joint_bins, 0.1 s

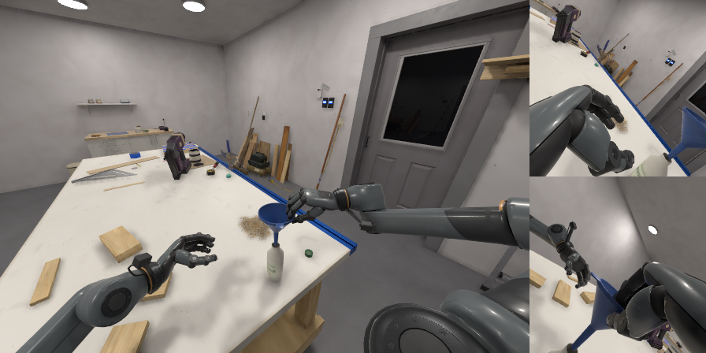R joints 69 136 -103 122 21 52 54, 432 -382 270, 49 42 -76, 47 61 64, 0, tips 17 36 123, 24 52 124, 6 49 124, -13 54 121. L joints 41 33 -43 96 -101 29 -129, 521 -153 208, -23 -92 -33, -97 24 0, 44, tips 17 -17 123, 26 -77 125, 6 -77 125, -15 -77 121. Torso joints 677. Camera 125 -55 597, 74 -54 -40, -59 -81 0

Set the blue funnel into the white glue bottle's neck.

127 125 124 128 131 127 121 0 128 128 128 128 128 128 128 128 128 128 128 128 128 128 128 128 128 128 128 116 128 128 128 128 128 128 128 128 128 128 128 128 128
